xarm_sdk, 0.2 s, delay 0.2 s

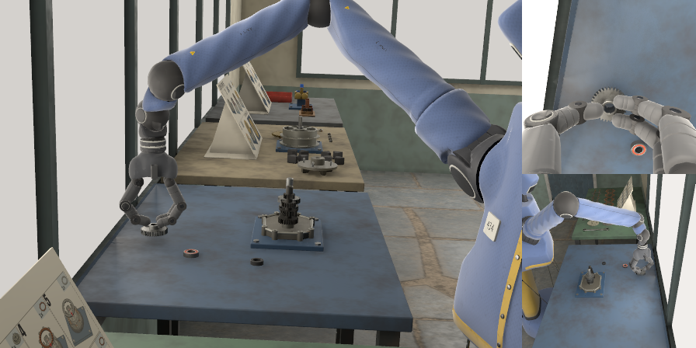R 741 -560 39, -1 1 -100, -100 2 1, 13, tips 0 -20 159, 15 16 160, -15 16 160. Base. Camera 868 1188 567, -21 -95 -22, -98 21 3
arm.set_servo_cartesian([740.7, -559.5, 39.0, 179.2, 0.6, -90.9])
arm.set_gripper_position(71)
arm.move_thumb(0.0, -19.6, 159.0)
arm.move_index(15.2, 15.7, 160.2)
arm.move_middle(-15.2, 15.6, 160.1)
base.move(0.0, 0.0, 0.0)

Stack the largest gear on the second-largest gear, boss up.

arm.set_servo_cartesian([677.0, -564.7, 94.0, 179.4, 0.6, -90.4])
arm.set_gripper_position(0)
arm.move_thumb(0.0, -8.8, 153.1)
arm.move_index(15.2, 6.0, 155.1)
arm.move_middle(-15.2, 6.0, 155.2)
base.move(0.1, 0.0, 0.0)
